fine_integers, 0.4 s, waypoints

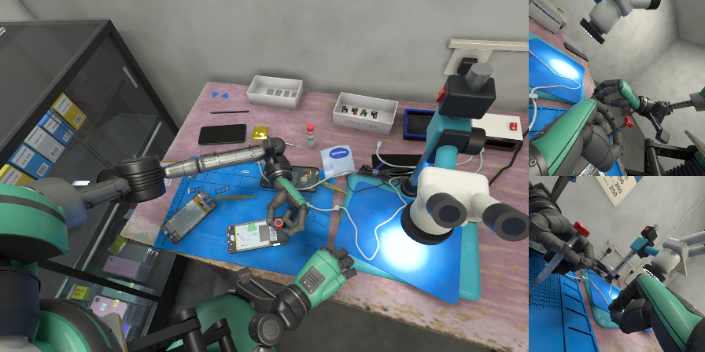R 495 46 50, 61 10 -79, 76 24 61, 0, tips 13 40 123, 21 48 125, 4 50 125, -12 51 122, -28 53 109. L 410 147 82, -81 -57 -15, -58 81 2, 0, tips 18 -38 106, 19 -54 107, 7 -45 63, -10 -43 56, -22 -41 51. Camera 362 -77 694, 13 52 -84, 88 -45 -15
49457,4631,4955,15744,20835,6475,0,1308,3965,12308,2109,4840,12494,424,4961,12502,-1225,5100,12180,-2781,5284,10918,40968,14723,8224,5499,-16488,4385,0,1842,-3785,10572,1881,-5441,10740,678,-4534,6275,-1044,-4300,5628,-2178,-4129,5107

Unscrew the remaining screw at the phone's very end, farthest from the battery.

49459,4637,4947,15745,20835,6476,20,1466,4238,12270,2195,5133,12490,431,4964,12460,-1226,5094,12181,-2774,5339,10916,40927,14499,7938,5509,-16491,4370,0,2084,-5308,9670,2217,-3973,9753,676,-4490,6315,-1063,-4259,5632,-2120,-4104,5171
